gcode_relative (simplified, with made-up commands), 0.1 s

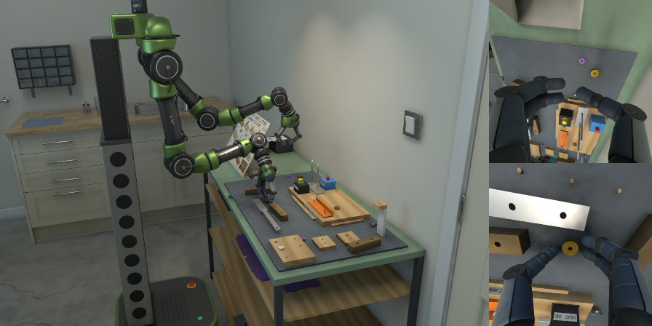R 467 -221 33, 0 0 -100, -26 97 0, 35, tips 0 -27 145, 12 25 146, -12 26 146. L 646 14 179, -15 0 -99, 99 1 -15, 15, tips 0 16 130, 12 -15 131, -12 -16 130. Base. Camera -39 -1781 778, 24 91 -34, 96 -27 -3

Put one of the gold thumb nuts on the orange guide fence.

T1 G91 G1 X0.0 Y-0.1 Z-0.5 A0.0 B0.0 C0.0 S35.6
T2 G91 G1 X0.0 Y0.0 Z0.0 A0.0 B0.0 C0.0 S15.4
